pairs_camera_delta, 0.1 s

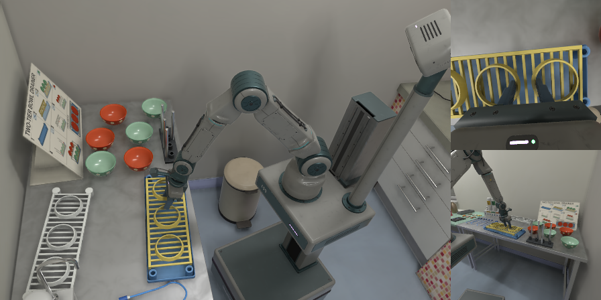R -219 189 1424, -38 66 65, -16 -74 66, 43. Base. Camera 2047, 11 -68 -72

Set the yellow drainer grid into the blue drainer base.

position x=-1 y=+8 z=+9 rotation rx=-0.2 ry=+0.0 rz=+0.0 grip=-10 | base forward=+0 left=+0 turn_left=+0.0
